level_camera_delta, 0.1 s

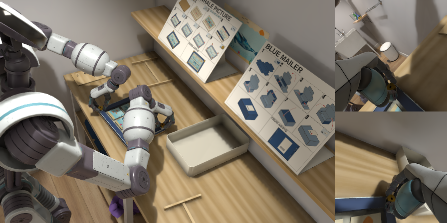R 40 1287 1280, -1 100 1, 100 1 9, 13, tips 21 41 152, 34 74 154, 8 75 154. L -290 1288 1394, 0 100 -1, 98 0 18, 14, tips 21 -40 153, 34 -75 154, 8 -75 154. Base. Camera 1342, 4 68 73, 100 -5 0

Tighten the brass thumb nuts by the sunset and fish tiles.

R499500500498525499487t503525491i497488496m500491496 L500500499501527500486t503482494i498509497m500507497 B500500500
